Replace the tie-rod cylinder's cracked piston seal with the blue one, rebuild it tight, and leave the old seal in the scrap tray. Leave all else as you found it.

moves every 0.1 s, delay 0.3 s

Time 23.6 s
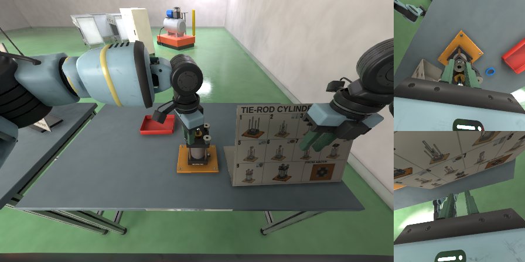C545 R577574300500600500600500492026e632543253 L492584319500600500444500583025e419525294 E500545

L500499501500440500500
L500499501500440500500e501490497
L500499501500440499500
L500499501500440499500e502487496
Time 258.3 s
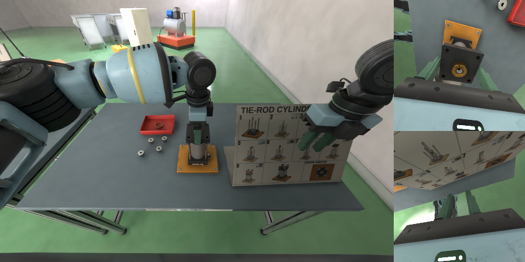C545 R577574301500600500599500490030e633537252 L500585327500600500502500600082e428530296 E500545

L500504499
L500504499
L500505500
L500505500
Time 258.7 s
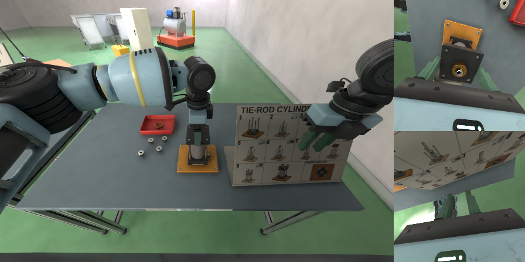C545 R577574301500600500599500490030e633537252 L500587327500600500502500600082e428531297 E500545

L500505500
L500505500
L500505500
L500503500
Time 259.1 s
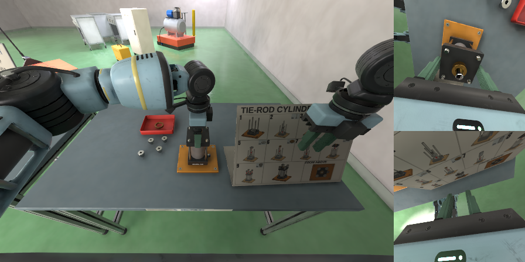C545 R577574301500600500599500490030e633537252 L500590327500600500502500600082e428533297 E500545

hold
L500502500
hold
L500502500500500500500
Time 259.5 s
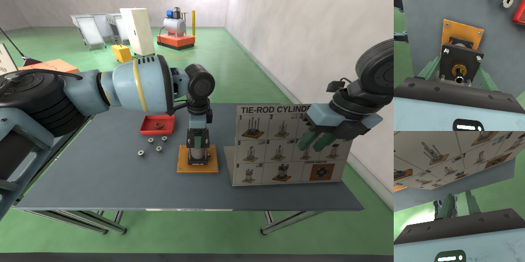C545 R577574301500600500599500490030e633537252 L500592327500600500502500600082e428534297 E500545

L500499500
hold
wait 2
L500500500500500500513
hold
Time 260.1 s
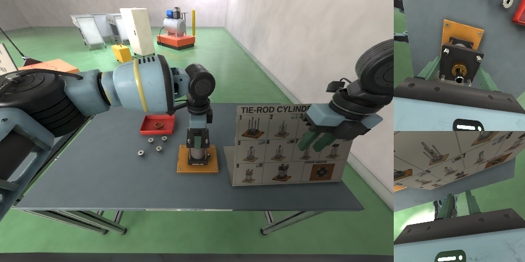C545 R577574301500600500599500490030e633537252 L500591327500600500502500600082e428534297 E500545

hold
hold
hold
L500497500
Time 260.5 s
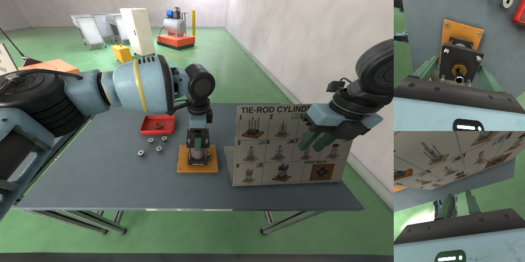C545 R577574301500600500599500490030e633537252 L500591327500600500502500600095e428534297 E500545

L500491500
L500482500
L499475500
L498471500
L494474501
L482484503e486491497
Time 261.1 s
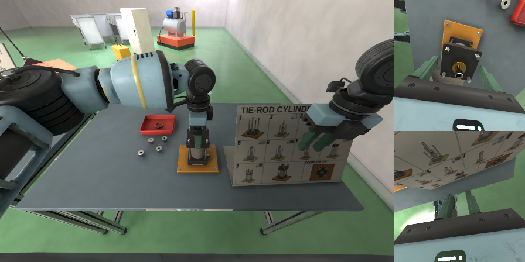C545 R577574301500600500599500490030e633537252 L500589327500600500502500600095e428532297 E500545

L468495506499498500460e475495496
L457509508499496500460e465504495
L451520510500493501460e462511494
L450530510500487501464e463514493
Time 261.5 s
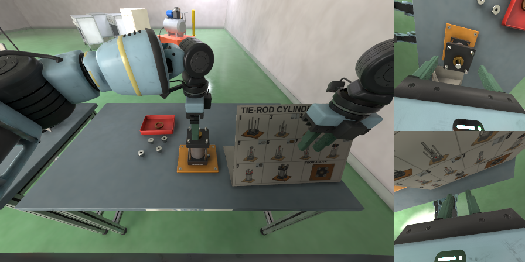C545 R577574301500600500599500490030e633537252 L496577328500600500503500600095e425527296 E500545

L453533510500481501500
L456538510500474500500
L460539510500471500500
L467539509500474500500
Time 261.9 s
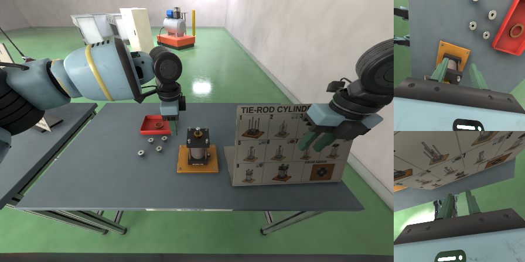C545 R577574301500600500599500490030e633537252 L476584332499600500491500600043e410530293 E500545

L477536507501480500500
L488527503501489500500e493511497
L496517501500496500500e498505499
L500508500
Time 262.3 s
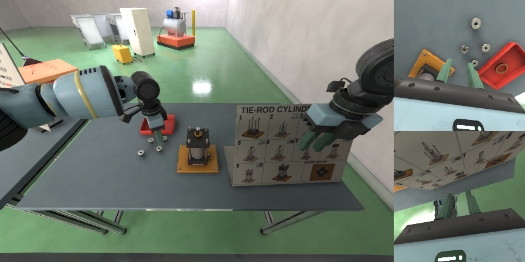C545 R577574301500600500599500490030e633537252 L459601336500600499453501588036e398539290 E500545

hold
hold
hold
hold
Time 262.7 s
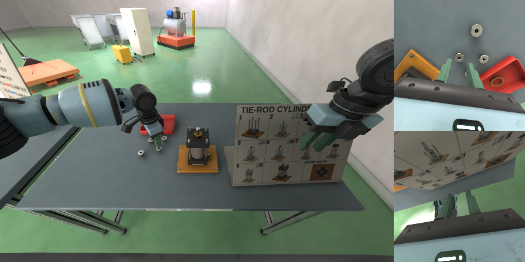C545 R577574301500600500599500490030e633537252 L456610337500600500444500583036e397542289 E500545

L500506500
L499513500
L499521499
L499524499
L500520500
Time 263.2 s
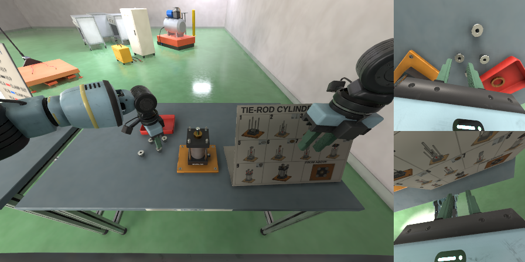C545 R577574301500600500599500490030e633537252 L456611337500600500445500583036e397543289 E500545

L500513500
L500506500
hold
hold
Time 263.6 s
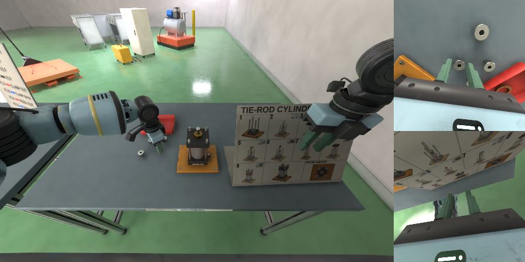C545 R577574300500600500599500490030e633537252 L456620337500600499445500583036e398548290 E500545

L500500500500500500482
hold
hold
hold
hold
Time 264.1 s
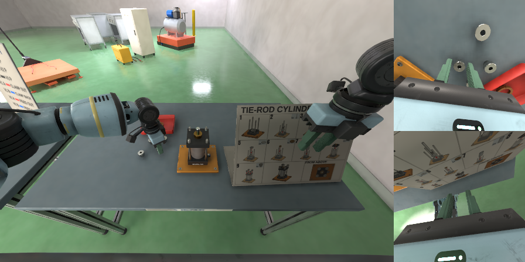C545 R577574301500600500599500490030e633537252 L456621337500600500444500583029e398549290 E500545

L500500500500500500493
L500500500500500500504
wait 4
L500495500
L500488500
L503477499501497499500e499485500
L507468496501492499500
L515462491501481499500
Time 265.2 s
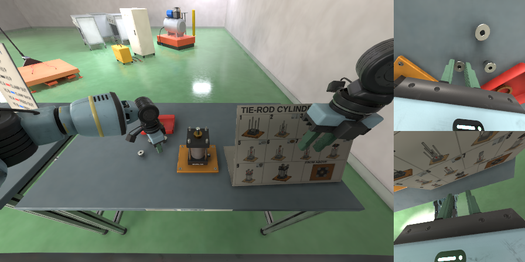C545 R577574300500600500599500490030e633537252 L456620337500600500445500583024e398548289 E500545

L522461485501470499500
L528458483502461498500e507477502
L530456484502456498500e512473503
L530455486502454499500e517473504
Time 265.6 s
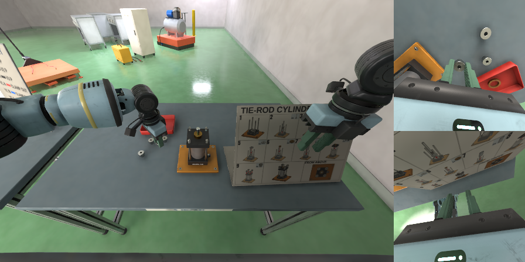C545 R577574301500600500599500490030e633537252 L460606334501600502429500570024e397542289 E500545

L531456488501452499500e521472504
L534461487499450499500e528475506
L538468486497449499500e533477505
L537482486497456499500
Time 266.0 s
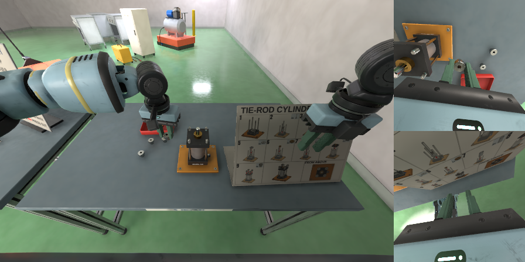C545 R577574301500600500599500490030e633537252 L473587327500600506401500512024e402531290 E500545

L531495487497465498500
L519502491498479498500
R499500500 L508507496499491499500
L502506499
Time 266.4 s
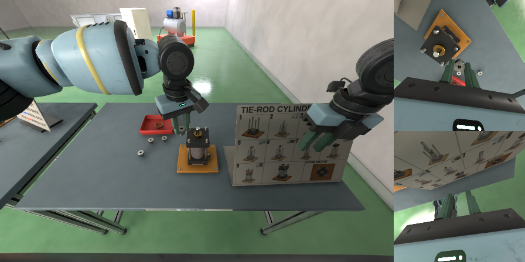C545 R577574300500600500599500490030e633537252 L488576321499600502416500446024e415521292 E500545

hold
L500500500500500500500
hold
hold
